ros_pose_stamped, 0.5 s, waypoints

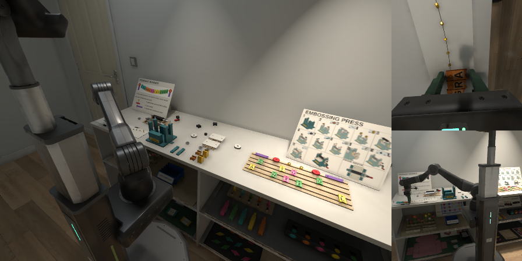R 418 641 16, 0 0 -100, -100 2 0, 57. Base. Camera -312 -536 654, 75 45 -49, 52 -85 1
pose: {position: {x: 0.4181, y: 0.6410, z: 0.0164}, orientation: {x: 0.699, y: -0.715, z: 0.000, w: 0.000}}
gripper: {position: 0.0569}
base: {forward: 0.0000, left: 0.0000, turn_left: 0.000}

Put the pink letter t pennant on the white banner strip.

pose: {position: {x: 0.4199, y: 0.6092, z: 0.0598}, orientation: {x: 0.699, y: -0.715, z: 0.000, w: 0.000}}
base: {forward: 0.0000, left: -0.0002, turn_left: 0.000}
